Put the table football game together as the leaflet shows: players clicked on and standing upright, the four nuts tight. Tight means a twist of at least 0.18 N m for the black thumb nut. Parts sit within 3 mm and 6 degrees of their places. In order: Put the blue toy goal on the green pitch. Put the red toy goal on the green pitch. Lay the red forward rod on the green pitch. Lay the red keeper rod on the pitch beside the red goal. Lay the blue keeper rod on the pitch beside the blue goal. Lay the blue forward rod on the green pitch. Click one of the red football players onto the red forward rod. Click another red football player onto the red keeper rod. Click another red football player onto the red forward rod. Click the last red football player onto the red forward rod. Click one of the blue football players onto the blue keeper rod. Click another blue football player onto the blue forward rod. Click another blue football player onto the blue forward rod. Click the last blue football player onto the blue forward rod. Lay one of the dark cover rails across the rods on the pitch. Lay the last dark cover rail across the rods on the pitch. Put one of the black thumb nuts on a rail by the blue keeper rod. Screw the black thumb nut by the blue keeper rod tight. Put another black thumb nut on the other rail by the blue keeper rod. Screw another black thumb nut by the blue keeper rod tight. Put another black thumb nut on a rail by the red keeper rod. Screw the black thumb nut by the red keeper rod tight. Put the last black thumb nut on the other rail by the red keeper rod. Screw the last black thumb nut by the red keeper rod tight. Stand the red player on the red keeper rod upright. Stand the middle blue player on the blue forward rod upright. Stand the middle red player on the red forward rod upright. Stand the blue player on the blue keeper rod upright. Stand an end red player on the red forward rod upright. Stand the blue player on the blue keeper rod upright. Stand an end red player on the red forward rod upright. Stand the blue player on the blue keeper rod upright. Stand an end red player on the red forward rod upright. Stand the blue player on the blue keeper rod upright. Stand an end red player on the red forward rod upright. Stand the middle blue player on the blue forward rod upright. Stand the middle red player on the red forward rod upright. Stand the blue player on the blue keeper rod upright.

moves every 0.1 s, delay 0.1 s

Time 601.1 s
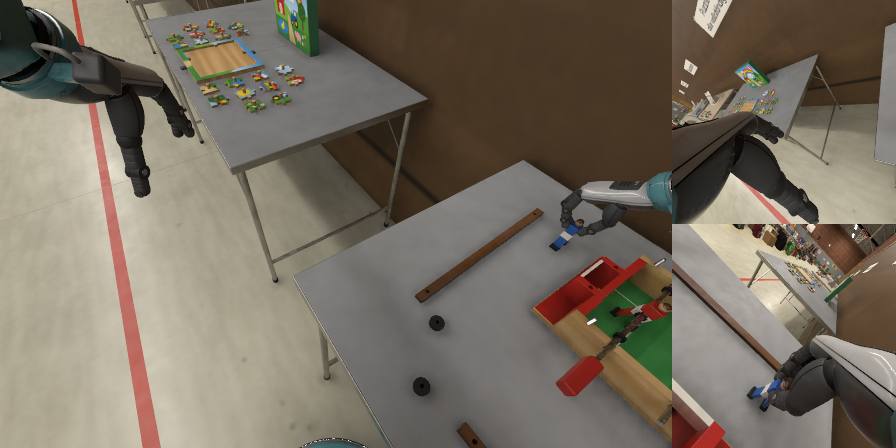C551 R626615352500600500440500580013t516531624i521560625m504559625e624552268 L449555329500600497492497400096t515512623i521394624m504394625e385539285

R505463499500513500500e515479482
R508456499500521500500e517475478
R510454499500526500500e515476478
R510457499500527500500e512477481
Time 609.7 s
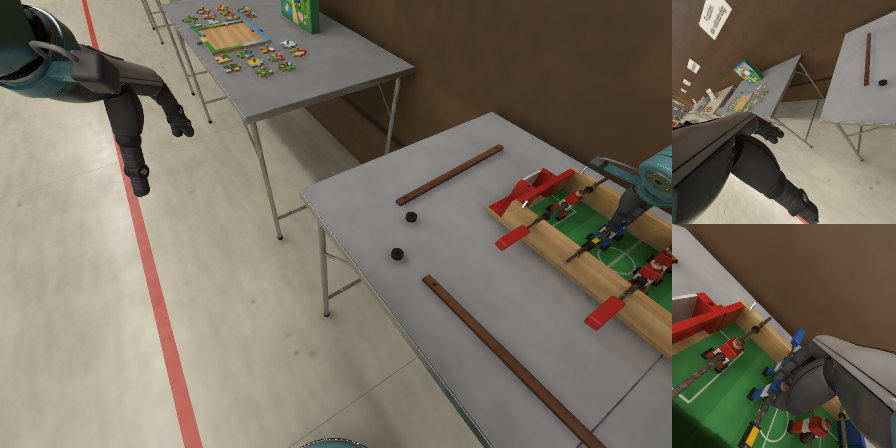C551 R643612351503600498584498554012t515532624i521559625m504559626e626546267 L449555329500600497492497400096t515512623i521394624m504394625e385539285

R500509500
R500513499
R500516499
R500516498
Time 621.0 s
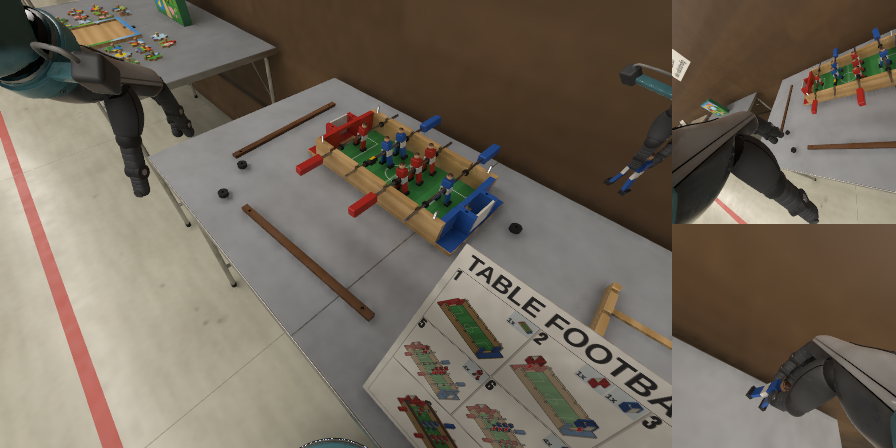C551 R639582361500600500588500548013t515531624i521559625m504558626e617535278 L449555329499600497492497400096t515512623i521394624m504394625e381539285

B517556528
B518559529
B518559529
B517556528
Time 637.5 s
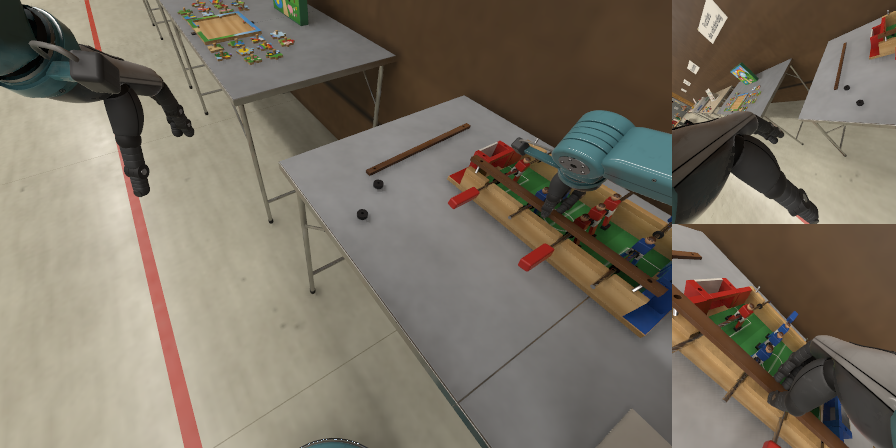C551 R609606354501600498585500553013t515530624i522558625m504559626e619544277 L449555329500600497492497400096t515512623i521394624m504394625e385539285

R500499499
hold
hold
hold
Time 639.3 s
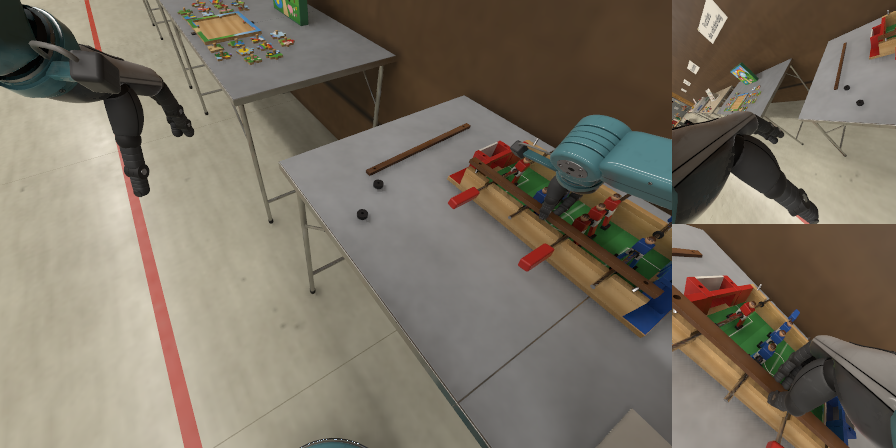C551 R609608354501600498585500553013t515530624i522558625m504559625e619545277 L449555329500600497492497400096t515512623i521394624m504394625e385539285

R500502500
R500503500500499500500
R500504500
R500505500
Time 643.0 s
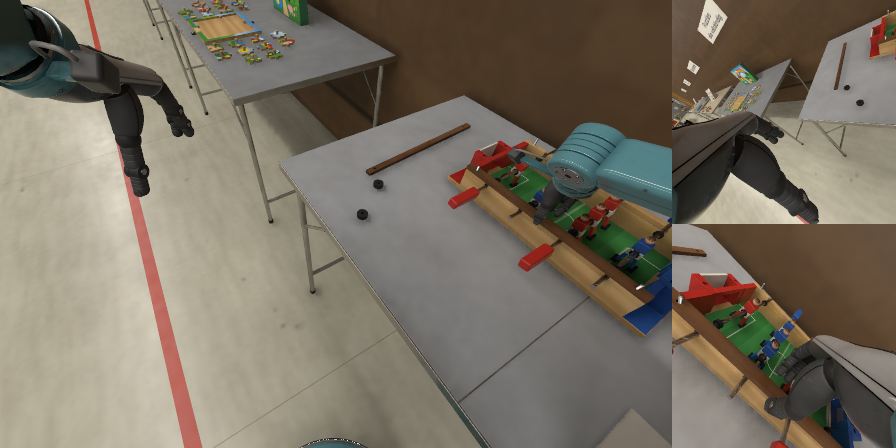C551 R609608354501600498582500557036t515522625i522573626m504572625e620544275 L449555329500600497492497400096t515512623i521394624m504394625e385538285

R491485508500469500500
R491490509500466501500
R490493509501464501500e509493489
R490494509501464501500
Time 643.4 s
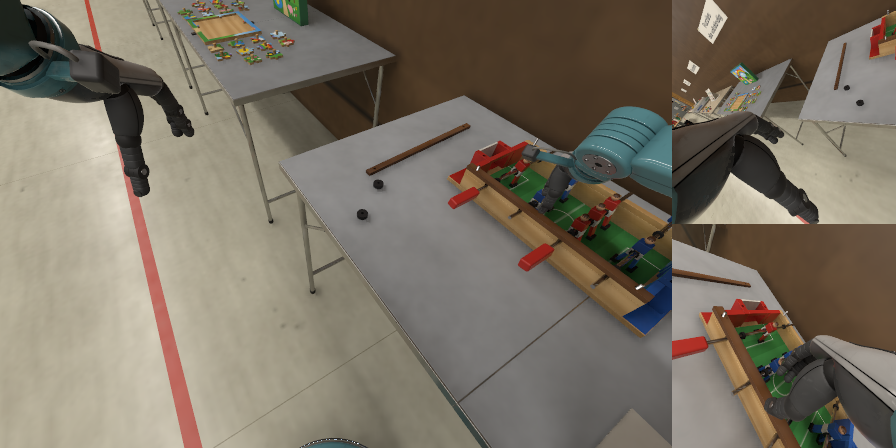C551 R605602358501600499549500587036t515522625i522573626m504572625e624541270 L449555329500600497492497400096t515512623i521394624m504394625e385538285

R490494508500464501500
R491495508500464501500
R491494509501464501500
R491494509501464500500
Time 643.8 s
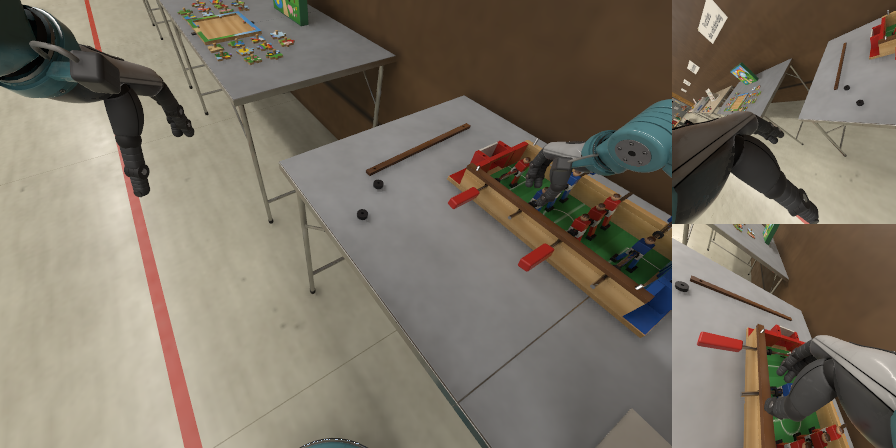C551 R601600361501600500498500600036t515522625i522573626m504572625e625541270 L449555329500600497492497400096t515512623i521394624m504394625e385539285

R491495508500467500500
R492496507500471500500
R494497506500476501500
R495498504500482500500
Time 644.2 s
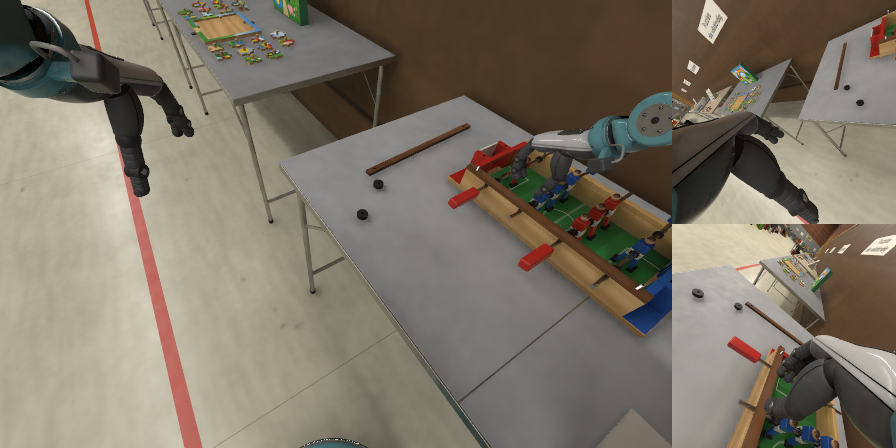C551 R597598365500600500454500589036t515522625i522573626m504572625e621543275 L449555329500600497492497400096t515512623i521394624m504394625e385539285

R497499502500489500500
hold
hold
R500500500
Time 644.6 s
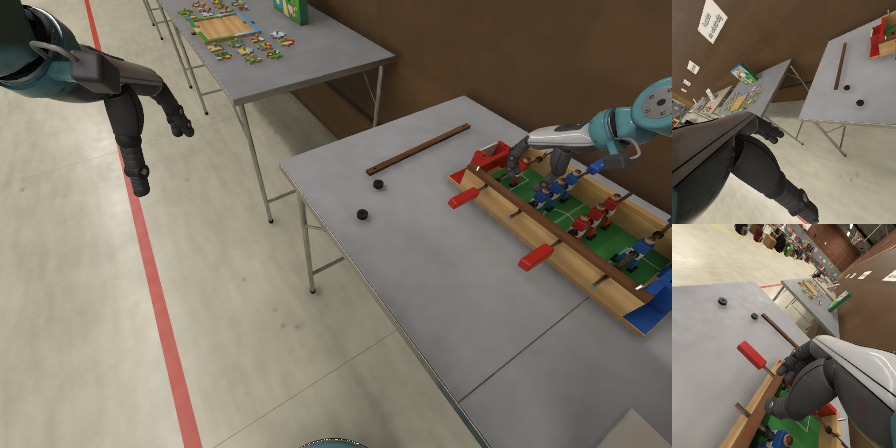C551 R596597365500600500443500582036t515522625i522573626m504572625e620543276 L449555329500600497492497400096t515512623i521394624m504394625e385539285

B503501500
B510505500
B520511500
B530516500
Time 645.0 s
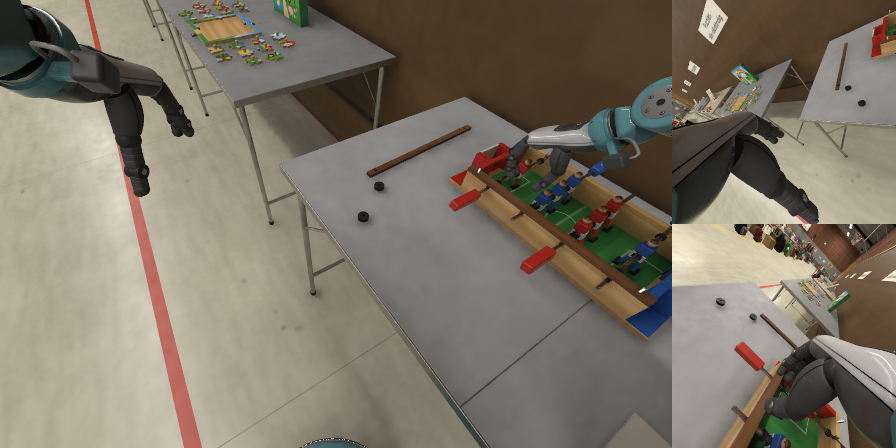C551 R596597366500600501443499582036t515522625i522573626m504572625e619543277 L449554329500600498492498400096t515512623i521394624m504394625e384539285

B539520500
B546523500
B551526499
B555528499
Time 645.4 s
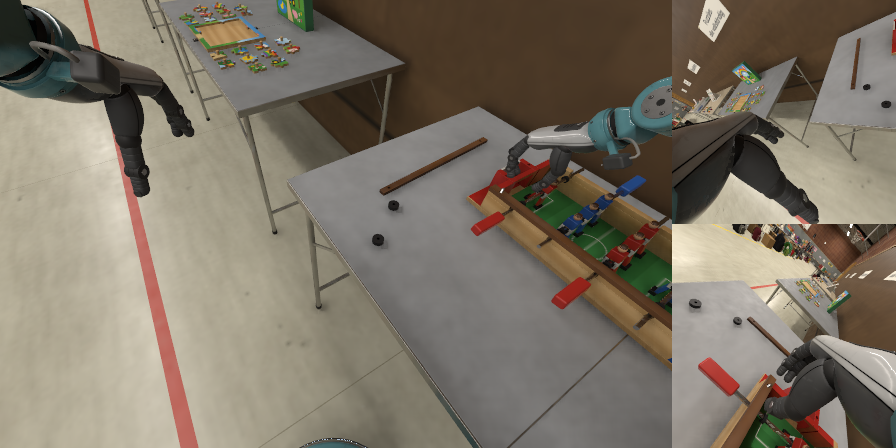C551 R596597366500600500443500582036t515522625i522573626m504572625e621543273 L449555329500600497492497400096t515512623i521394624m504394625e386539282

B557529500
B557529500
B555528499
B552527499
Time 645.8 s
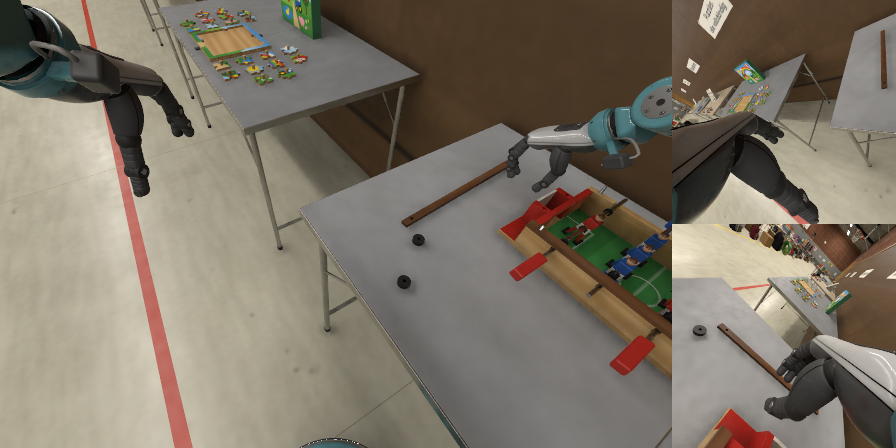C551 R596597365500600500443500582036t515522625i522573626m504572625e621543273 L449555329500600497492497400096t515512623i521394624m504394625e386538281

B547524500
B540521500
B532517500
B523512500
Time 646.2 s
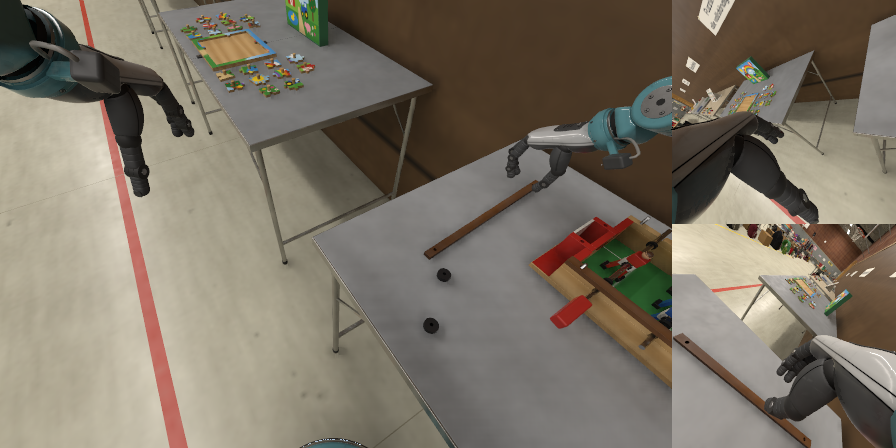C551 R596597365500600500443500582036t515522625i522573626m504572625e620543276 L449555328500600497492497400096t515512623i521394624m504394625e385538284

B514507500
hold
hold
hold
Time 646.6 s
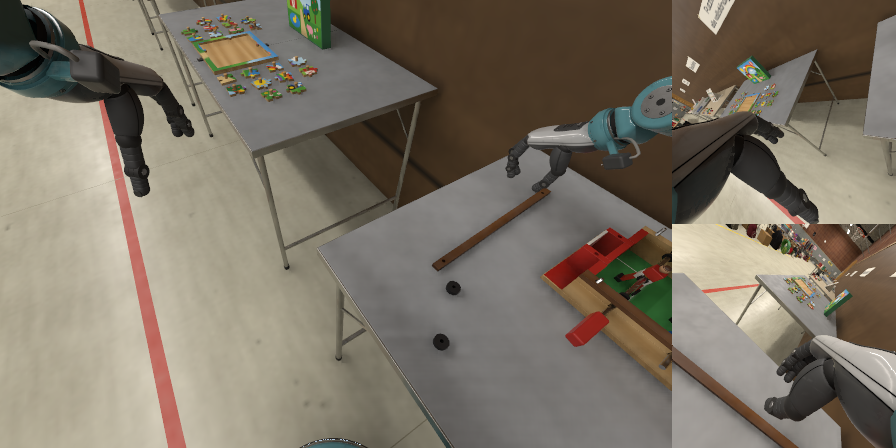C551 R596597366500600500443500582036t515522625i522573626m504572625e619543277 L449555329500600497492497400096t515512623i521394624m504394625e385539285

hold
hold
hold
hold
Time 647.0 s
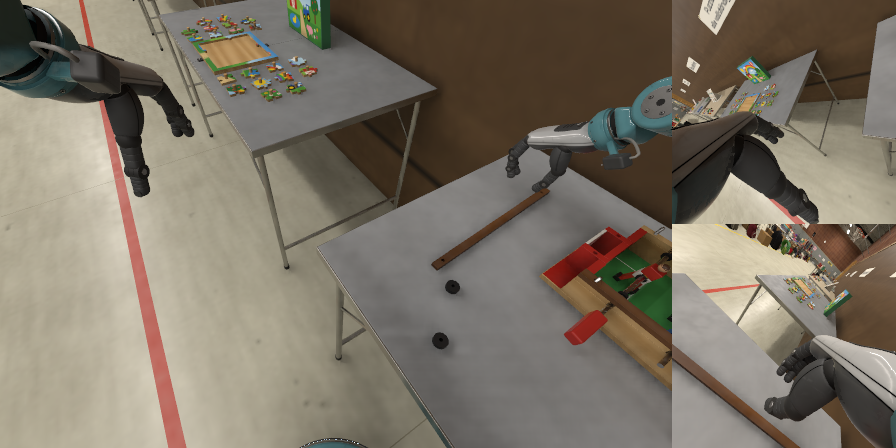C551 R596597365500600500443500582036t515522625i522573626m504572625e620543276 L449555329500600497492497400096t515512623i521394624m504394625e385539285

R500514499
R499529499
R498540499
R498543499
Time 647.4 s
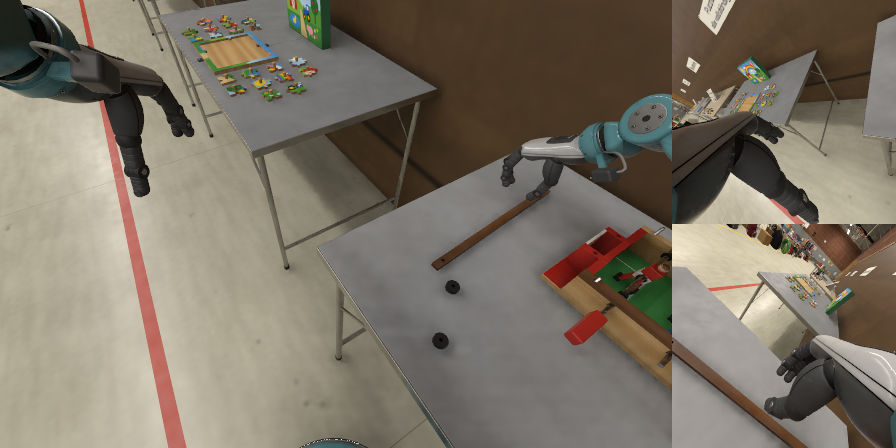C551 R596607365500600500443500582036t515522625i522573626m504572625e618548277 L449555329500600497492497400096t515512623i521394624m504394625e385539285

R499538499
R499527499
R499514500
hold
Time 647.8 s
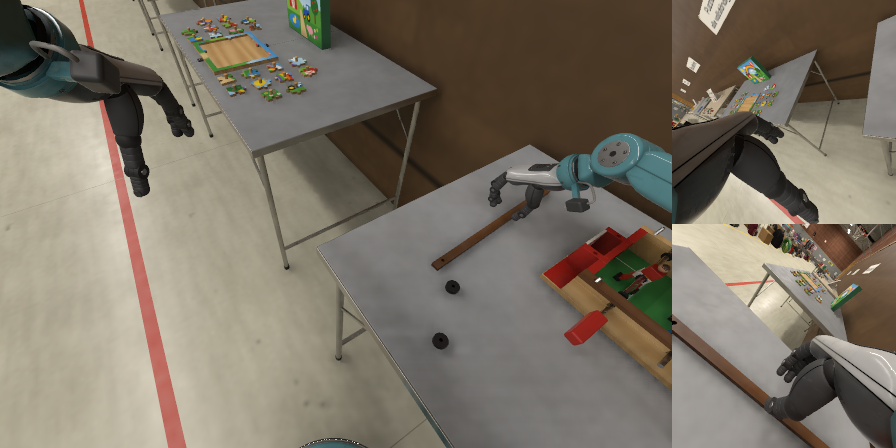C551 R595620365500600500443500582036t515522625i522573626m504572625e616554277 L449555329500600497492497400096t515512623i521394624m504394625e385539285

R500500500
hold
hold
R500513500
R500526499
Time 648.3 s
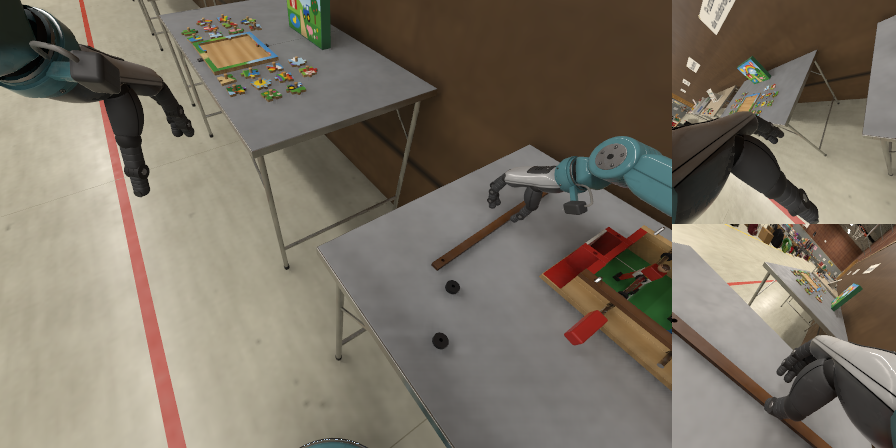C551 R595623365500600500443500582036t515522625i522573626m504572625e615555278 L449555329500600497492497400096t515512623i521394624m504394625e385539285

R500529499499500499500
R501522500
R500513500
hold
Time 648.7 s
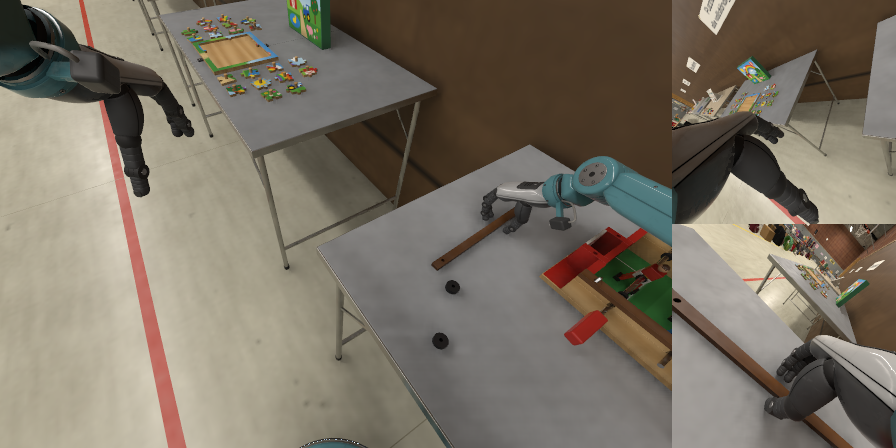C551 R596631365500600499443501582036t515522625i522572625m504572625e611560279 L449555329500600497492497400096t515512623i521394624m504394625e385539285

hold
R500501500500500500500i499500500
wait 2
Rt500506500i500495500m500495500
hold
Rt500506500i500494500m500495500
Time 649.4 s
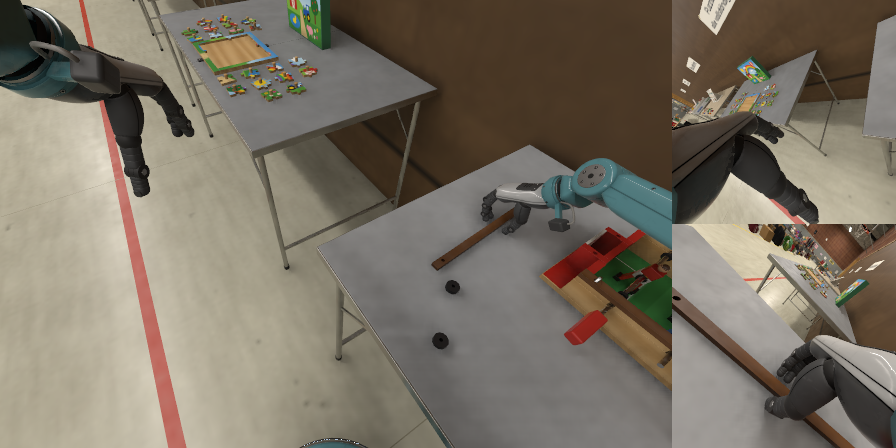C551 R596631365500600500443500582029t515525625i521569626m504569625e611560279 L449555329500600497492497400096t515512623i521394624m504394625e385539285

Rt500506500i500494500m500495500
Rt500506500i500495500m500495500
Rt500506500i500494500m500495500
Rt500507500i500494500m500495500
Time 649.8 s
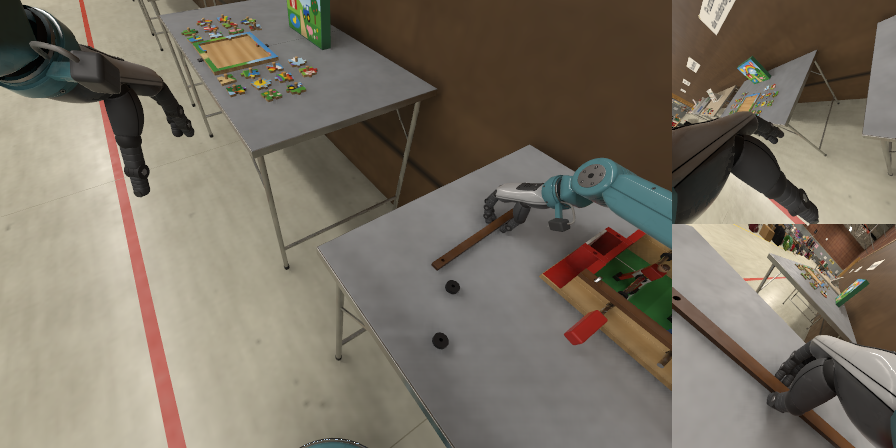C551 R596630365500600499443501582017t515530625i521562626m504562626e611560279 L449555329500600497492497400096t515512623i521394624m504394625e385539285

Rt500507499i500494500m500495500
Rt500504499i500498500m500499500
Rt501509497i500495498m500498499
Rt501514496i500493497m500497498
R500502499t502517494i500490496m500496497
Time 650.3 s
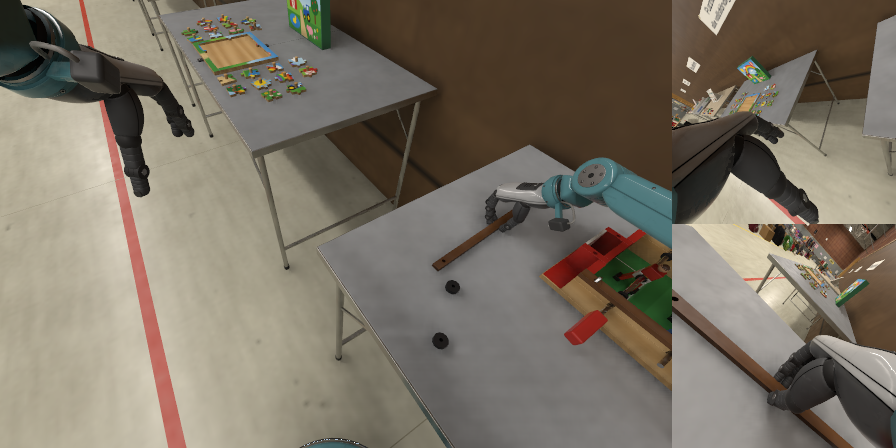C551 R596630365500600500443501582014t515532625i521560626m504561626e611560279 L449555329500600497492497400096t515512623i521394624m504394625e385539285

R500495500500501500500t501516495e504493499
R500482501500503500500
R501467504500509500500
R501459505500515500500
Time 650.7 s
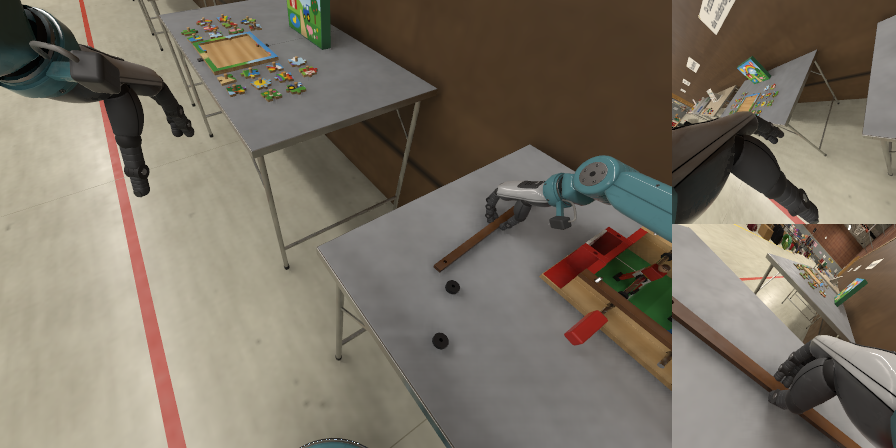C551 R596624365501600499448501586013t514532625i522560626m504561625e615555278 L449555329500600497492497400096t515512623i521394624m504394625e385539285

R502456507500519501500
R503457509500522501500
R503460509500523500500
R502463508500521500500e503477502
